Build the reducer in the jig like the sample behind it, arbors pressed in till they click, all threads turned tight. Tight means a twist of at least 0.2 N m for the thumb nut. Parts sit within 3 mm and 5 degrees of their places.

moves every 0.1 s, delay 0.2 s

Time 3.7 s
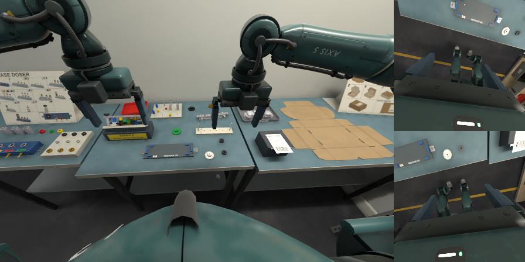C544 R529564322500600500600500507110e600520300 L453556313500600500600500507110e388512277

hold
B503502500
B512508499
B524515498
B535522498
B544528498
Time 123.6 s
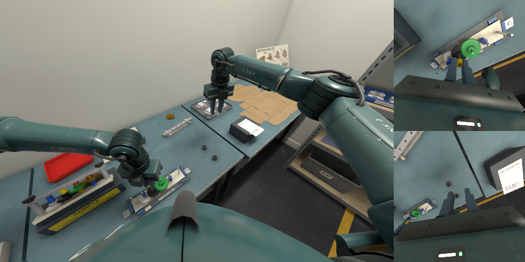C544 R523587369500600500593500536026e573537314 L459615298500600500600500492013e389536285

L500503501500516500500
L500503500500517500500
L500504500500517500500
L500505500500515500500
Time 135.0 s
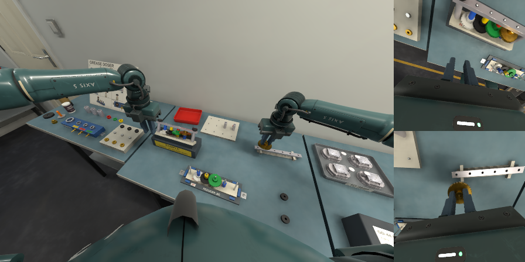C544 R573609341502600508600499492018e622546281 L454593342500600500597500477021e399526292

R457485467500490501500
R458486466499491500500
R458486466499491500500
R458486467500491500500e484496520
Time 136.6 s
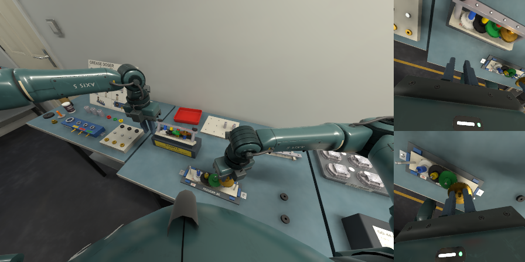C544 R528612305498600507595500530018e604553298 L454593342500600500597500477021e399526292

hold
R500500502
R500501504
R500503503
R500503501501499499500
R500503500501494499500
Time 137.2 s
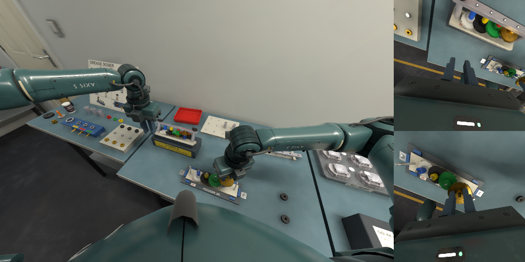C544 R528613306498600507595500530018e604553298 L454593342500600500597500477021e399526292

R499502500500487500500
R500503500500484500500
R500503500500484500500
R500503500500484500500
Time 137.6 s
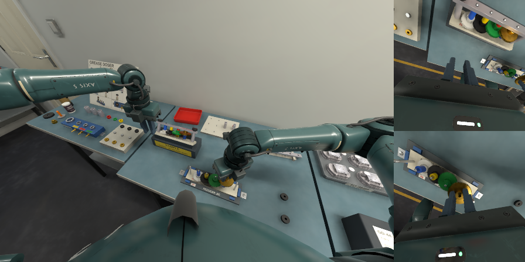C544 R528614306497600508591499541018e604553298 L454593342500600500597500477021e399526292

R500504500500485500500
R500502500500490500500
hold
hold
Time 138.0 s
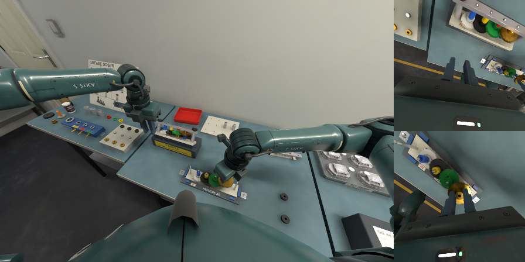C544 R528616305496600507580499560018e604553298 L454593342500600500597500477021e399526292

R500508500
R500515500
R500514500
R500508501500500500510
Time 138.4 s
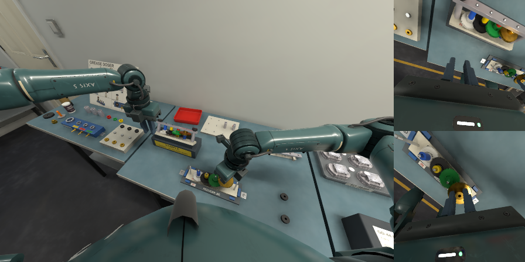C544 R528618305496600506579499561018e604555298 L454593342500600500597500477021e399526292

R500502501500500500507
R500497500
R500486500
R501476503501502500500
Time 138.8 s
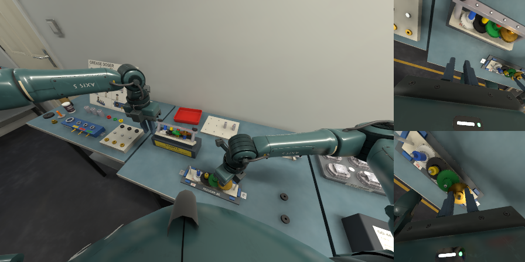C544 R528621306496600506579499561025e604555297 L454593342500600500597500477021e399526292

R503472519502505501500
R506475536502508502503e504482500
R508483548502509502500
R509489552502508501500
